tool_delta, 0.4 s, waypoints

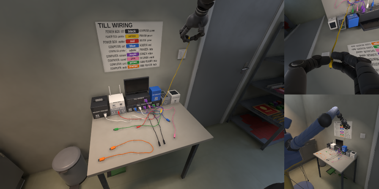R 306 98 825, 4 78 62, -100 1 5, 2, tips 0 -14 159, 15 8 161, -15 12 161. Base. Head -17 32. Camera 1501, 0 54 84, 100 0 0

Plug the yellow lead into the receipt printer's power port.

R515601458488498486499t500515490i500487492m500487493 B500500500
